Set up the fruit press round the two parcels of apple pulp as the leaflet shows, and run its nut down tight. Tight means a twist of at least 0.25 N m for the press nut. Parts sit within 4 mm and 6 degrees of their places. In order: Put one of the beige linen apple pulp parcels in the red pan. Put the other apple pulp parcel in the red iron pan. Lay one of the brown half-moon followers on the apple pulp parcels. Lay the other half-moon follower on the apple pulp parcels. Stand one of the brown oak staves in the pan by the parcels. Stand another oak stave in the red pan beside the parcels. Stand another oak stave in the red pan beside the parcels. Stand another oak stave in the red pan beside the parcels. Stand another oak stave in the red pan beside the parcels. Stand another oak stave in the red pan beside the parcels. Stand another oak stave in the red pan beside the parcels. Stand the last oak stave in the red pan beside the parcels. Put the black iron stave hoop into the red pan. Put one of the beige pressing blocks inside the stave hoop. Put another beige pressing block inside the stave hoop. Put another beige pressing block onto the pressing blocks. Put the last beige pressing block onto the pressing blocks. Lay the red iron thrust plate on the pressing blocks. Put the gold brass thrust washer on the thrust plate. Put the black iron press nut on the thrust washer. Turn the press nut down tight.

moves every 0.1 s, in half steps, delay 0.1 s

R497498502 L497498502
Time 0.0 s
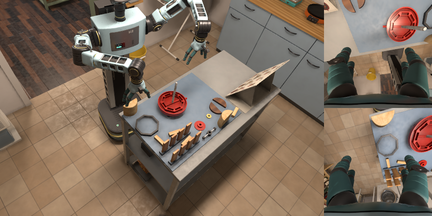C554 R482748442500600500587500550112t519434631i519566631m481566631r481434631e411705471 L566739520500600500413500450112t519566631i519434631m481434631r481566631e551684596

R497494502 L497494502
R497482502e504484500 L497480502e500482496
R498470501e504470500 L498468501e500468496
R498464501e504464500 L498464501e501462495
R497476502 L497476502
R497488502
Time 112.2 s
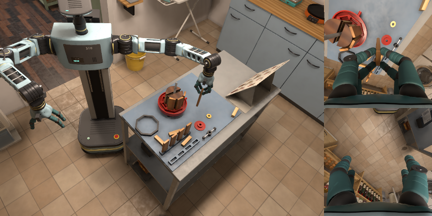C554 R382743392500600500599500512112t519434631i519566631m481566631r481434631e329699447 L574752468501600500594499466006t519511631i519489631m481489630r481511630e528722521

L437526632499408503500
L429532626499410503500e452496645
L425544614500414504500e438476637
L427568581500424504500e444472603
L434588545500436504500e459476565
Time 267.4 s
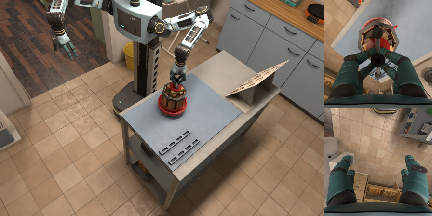C554 R372743517500600500584500445112t519434631i519566631m481566631r481434631e366699593 L539758488500600500600500499004t518510631i519490631m481490631r481510631e572689557

L499506503
L498504504
L498506504
L499496503
hold
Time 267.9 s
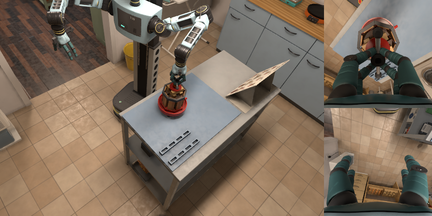C554 R371743517500600500584500445112t519434631i519566631m481566631r481434631e366699593 L540759488500600500600500500003t518510631i519490630m481490631r481511631e572689557

hold
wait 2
Lr500475485
L498498504499504498500
L498498504499522498500
L498498504500548500500
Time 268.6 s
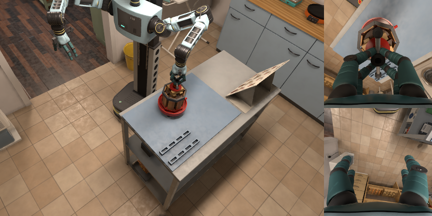C554 R372743517500600500584500445112t519434631i519566631m481566631r481434631e366699593 L540759488500600500600500498004t518510631i519490630m481490631r481510631e572689557

L498498504500582500500
L498498504500608500500
L498498504500626500500
L498498504500632500500
L498498504500636500500
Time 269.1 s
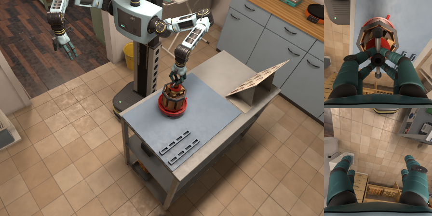C554 R372743517500600500584500445112t519434631i519566631m481566631r481434631e366699593 L540759488500600500578500437004t518510631i519490630m481490631r481510631e574693556

L498498504499636498500
L498498504499636498500e512530493
L498498504499634498500
L498498504500634500500
L498498504500636500500
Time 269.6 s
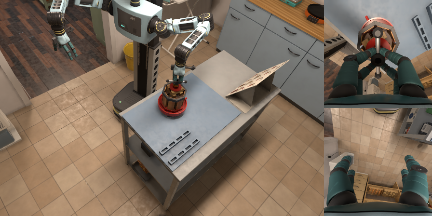C554 R372743517500600500584500445112t519434631i519566631m481566631r481434631e366699593 L540759488501600499491499400004t518510631i519490630m481490631r481510631e577699555

L498498504500636500500
L498498504499636498500
L498498504499634498500e508526493
L498498504502634499500
L498498504502636499500
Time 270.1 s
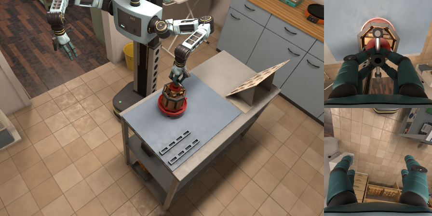C554 R372743517500600500584500445112t519434631i519566631m481566631r481434631e366699593 L540759488501600499412500452004t518510631i519490631m481490631r481510630e579703555

L498498504500636500500
L498498504500636500500
L498498504500634500500
L498498504500634500500t500485493i500525486
L498498504500634500500e504520495
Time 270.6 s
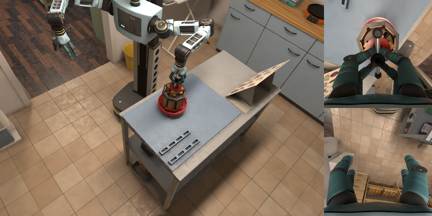C554 R372743517500600500584500445112t519434631i519566631m481566631r481434631e366699593 L540759488500600499411501546004t518510631i519489631m481490631r481510630e580707554

L498498504500636500500
L498498504500636500500
L498498504501636497500
L498498504499628498500
L498498504500592500500
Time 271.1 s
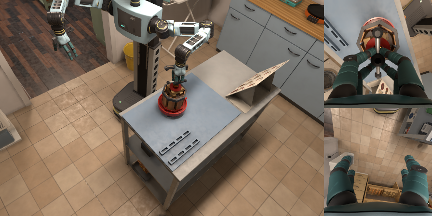C554 R372743517500600500584500445112t519434631i519566631m481566631r481434631e366699593 L540759488500600499489501599004t519510631i519490631m481490631r481510630e580710554

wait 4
L498498504t500488495i500519490m500519490r500481490
Lt500496498i500507497m500507497r500493497
Lt500501500i500499500m500499500r500501500
Lt500503500i500497500m500497500r500503500
Lt500505500i500495500m500495500r500505500
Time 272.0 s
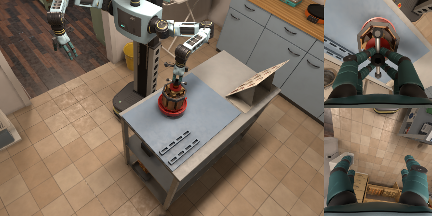C554 R372743517500600500584500445112t519434631i519566631m481566631r481434631e366699593 L540759488500600499519501598006t519511631i519488631m481489632r481511631e580711554

Lt500508500i500493500m500492499r500508500
Lm500492499r500508500
Lt500503500i500497500m500493499
Lm500498500r500501500
L502488503m500501500r500498500
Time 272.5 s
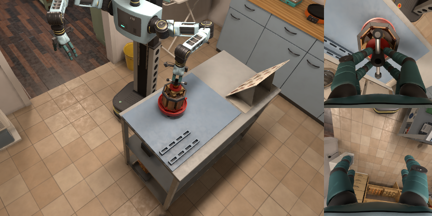C554 R371743517500600500584500445112t519434631i519566631m481566631r481434631e366699593 L539759489500600499519501598021t519519631i519481631m481480631r481520631e580711554

L501478502
L498466501
L497460495499498498500
L501466474499482498500
L504476447500462500500
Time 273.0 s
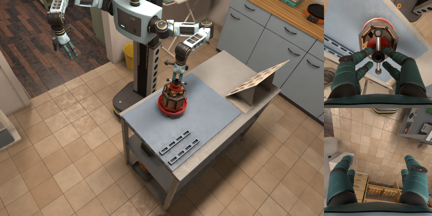C554 R372743517500600500584500445112t519434631i519566631m481566631r481434631e366699593 L539755488500600499519501598021t519519631i519481631m481481631r481518631e580711553

L507492427500448500500
L504506422500444500500
L488524438499442498500
L469536462499442498500
L444536491497442499500
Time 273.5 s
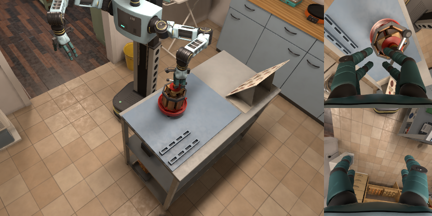C554 R372743517500600500584500445112t519434631i519566631m481566631r481434631e366699593 L540753475500600500486500599021t519519631i519481631m481481631r481518631e577714540

L427528517497442499500
L415516558498442501500e500510496
L419506597498442501500
L453502631500442500500
L496500645501442502500
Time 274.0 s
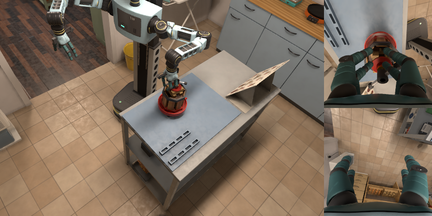C554 R371743517500600500584500445112t519434631i519566631m481566631r481434631e366699593 L525759479501600499446501584021t519519631i519481631m481481631r481518631e575716537

L549500638501442502500
L591498614502440503500
L625498569502440503500e507472650
L641500521504440502500e499486604
L635500462503442501500e497492532
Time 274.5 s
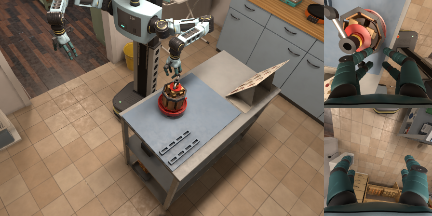C554 R372743517500600500584500445112t519434631i519566631m481566631r481434631e366699593 L535759504500600498416501554021t519519631i519481631m481481631r481518631e581707566

L615502416502442499500i500497501e499494466
L572500380501442497500i500497501e498502407
L527500362501442497500
L468500367498442497500
L420500384496442498500
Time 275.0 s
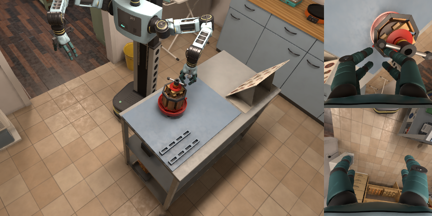C554 R372743517500600500584500445112t519434631i519566631m481566631r481434631e366699593 L556759488499600501401499515021t518519631i519481631m481481631r481518631e580707560

L379502426496442498500
L360500472497442499500
L359500528497442499500r500504501
L377500575497442499500r500503501
L417500617498442501500e514482536
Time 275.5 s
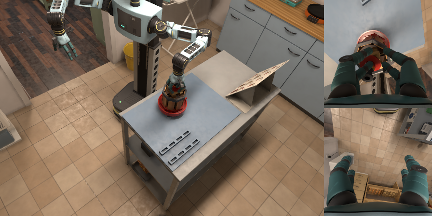C554 R371743517500600500584500445112t519434631i519566631m481566631r481434631e366699593 L533760473501600500404501472021t519518631i519481631m481481631r481517630e575714537

L460500643499442503500m500502500e526462582
L516498645499442503500e529446628
L565500631501440502500e523444662
L608500593504440502500e513460663
L634502553504440502500
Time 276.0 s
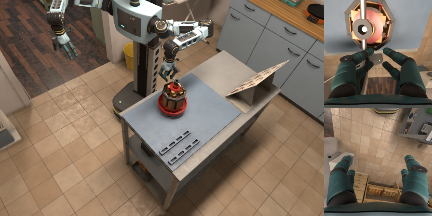C554 R371743517500600500584500445112t519434631i519566631m481566631r481434631e366699593 L527760499501600498424500435018t519518631i519484630m481481631r481519631e580706555

L639500494502442503500
L630498444503442501500
L598498398502442499500
L559500370501442497500
L502502363498442497500e492522364
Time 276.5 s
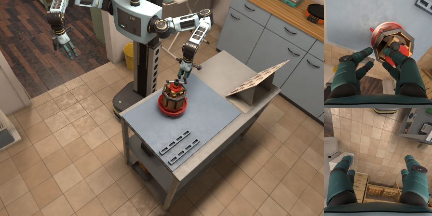C554 R371743517500600500584500445112t519434631i519566631m481566631r481434631e366699593 L553760497499600500458500409021t519519631i519481631m481482631r481519631e580702569

L451502369498442497500r500502501e485540361
L402502401496442498500r500503501e478552370
L370500441497442499500
L357500496497440499500
L361500547497440499500
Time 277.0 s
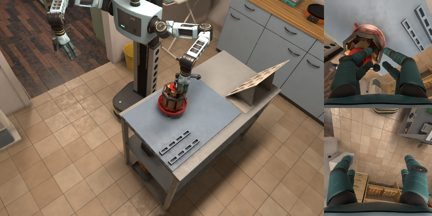C554 R372743517500600500584500445112t519434631i519566631m481566631r481434631e366699593 L543760473500600501499501400021t519518631i519481631m481481631r481518631e576710542

L393500595497440499500
L433498628498442501500
L488500645499442503500
L536500643500442504500e522438647
L585500617502442503500e514450665
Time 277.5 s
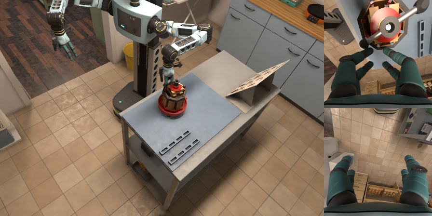C554 R371743517500600500584500445112t519434631i519566631m481566631r481434631e366699593 L523761490502600498541498409020t519518631i519482631m481481631r481519631e577707545

L619500579504442502500
L639500526504440502500
L638500476501440502500
L618498424502440499500
L586500389502442499500e502504418
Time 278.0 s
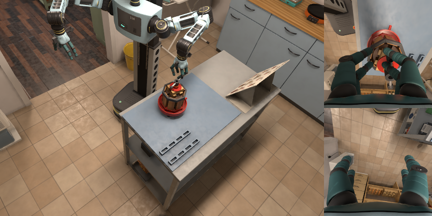C554 R372743518500600500584500445112t519434631i519566631m481566631r481434631e366699593 L546761503500600499575500434021t519518631i519481631m481481631r481516630e578699573

L541500382501442497500e501512396
L503496401499442498500e496514404
L480478437496442498500e493506435
L472462475496442498500e493498467
L463454507497442499500
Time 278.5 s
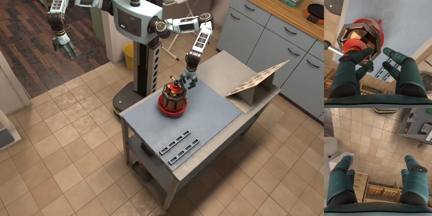C554 R372743517500600500584500445112t519434631i519566631m481566631r481434631e366699593 L555760482500600501596500471021t519518631i519481631m481481631r481519631e577700556

L451460528498442501500
L440474536498442501500
L436486537500442500500
L443498530500442500500
L462502522501444502500
